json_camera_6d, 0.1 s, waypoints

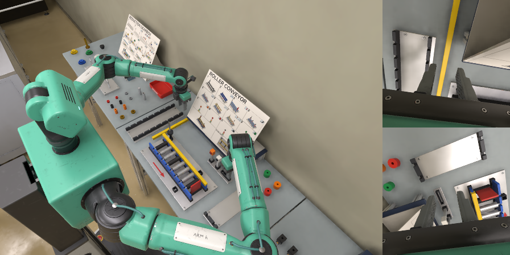R 177 191 1122, 1 64 76, -90 35 -28, 38. L -50 -120 1504, 1 63 77, 59 62 -52, 36. Base. Camera 1217, -1 -64 -77
{"right": {"position": [0.177, 0.191, 1.122], "rotation": [0.443, 0.682, -0.583, -0.897, 0.347, -0.275], "gripper": 0.038}, "left": {"position": [-0.050, -0.120, 1.504], "rotation": [0.809, -0.461, 0.364, 0.587, 0.621, -0.519], "gripper": 0.036}, "base": [0.000, 0.000, 0.000]}

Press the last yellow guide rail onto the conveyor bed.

{"right": {"position": [0.177, 0.191, 1.122], "rotation": [0.443, 0.682, -0.583, -0.897, 0.347, -0.275], "gripper": 0.038}, "left": {"position": [-0.063, -0.057, 1.558], "rotation": [0.809, -0.462, 0.363, 0.587, 0.616, -0.524], "gripper": 0.036}, "base": [0.000, 0.000, -0.001]}
